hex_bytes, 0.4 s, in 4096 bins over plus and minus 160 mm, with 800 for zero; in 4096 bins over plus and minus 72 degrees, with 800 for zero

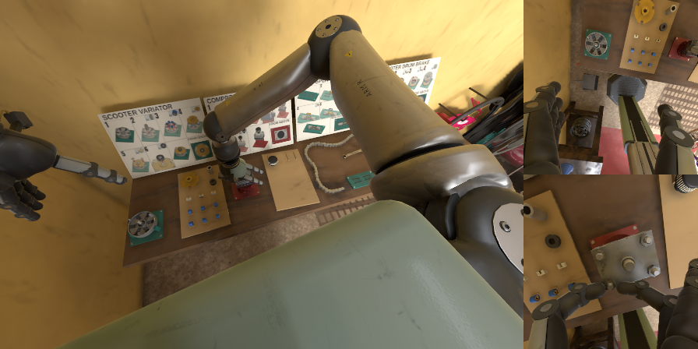R -98 607 370, 1 99 14, 100 -2 4, 13, tips 0 -16 129, 23 100 132, 0 15 130, -23 98 133. L -369 315 164, 0 100 0, 92 0 39, 126, tips 0 76 145, 23 -74 147, 0 -74 147, -23 -74 147. Base. Head -23 57. Camera 737, 0 84 54, 100 0 0

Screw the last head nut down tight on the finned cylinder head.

8077FD80380780C67BFFF80080E7E48007E081E8007D07D98007E18217FF7FC801800800800000800800800800800800800800800800800800800800800800800
